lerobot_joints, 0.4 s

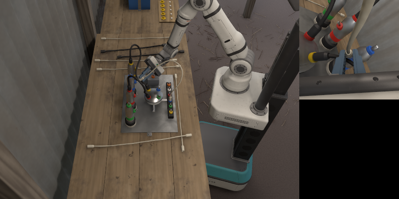R joints 4 35 131 111 66 141, 551 151 989, 49 81 -32, 64 -9 76, 14. Torso joints 531. Base. Camera 228 1122 2057, 18 -61 -77, -96 -28 0
{"j1.pos": 4.4, "j2.pos": 34.8, "j3.pos": 131.1, "j4.pos": 111.2, "j5.pos": 65.7, "j6.pos": 140.6, "grip.pos": 12, "t1.pos": 531.2, "forward.pos": 0.0, "left.pos": 0.0, "turn_left.pos": 0.0}

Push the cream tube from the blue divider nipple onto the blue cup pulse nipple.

{"j1.pos": 3.8, "j2.pos": 34.9, "j3.pos": 131.0, "j4.pos": 112.6, "j5.pos": 65.2, "j6.pos": 139.7, "grip.pos": 0, "t1.pos": 530.8, "forward.pos": 0.2, "left.pos": 0.0, "turn_left.pos": 0.0}
